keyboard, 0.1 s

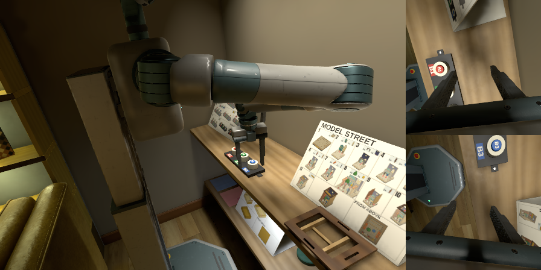R 126 509 789, 0 100 0, 100 0 4, 80. L 210 508 1125, -5 98 17, 96 0 29, 80. Base. Camera 652, -6 41 91, 99 14 0

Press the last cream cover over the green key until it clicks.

esc
